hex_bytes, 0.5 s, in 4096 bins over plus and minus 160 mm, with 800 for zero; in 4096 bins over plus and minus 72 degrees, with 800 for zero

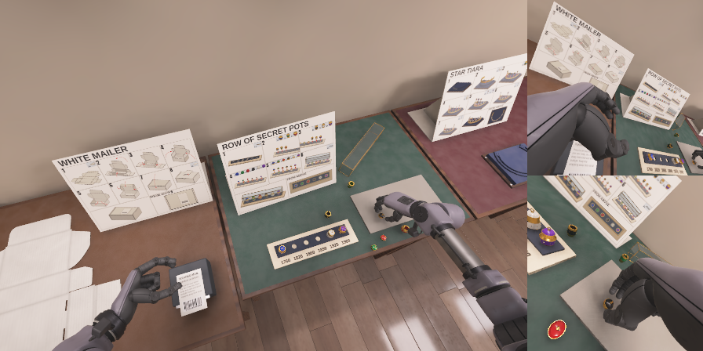R 444 843 319, 0 100 0, -54 0 84, 27, tips 15 26 124, 22 68 125, 5 68 125, -11 40 66, -27 38 59. L -225 641 83, 84 43 34, 47 -22 -86, 48, tips 15 -16 124, 23 -78 126, 5 -78 125, -11 -40 66, -27 -38 59. Base. Head -17 60. Camera 877, 0 87 50, 100 0 0

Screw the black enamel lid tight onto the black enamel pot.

7FA80886F800800800B72800800800800800800800800800800800800800800800800800800800800800809800800800800800800800800800800800800800800800800800800800800
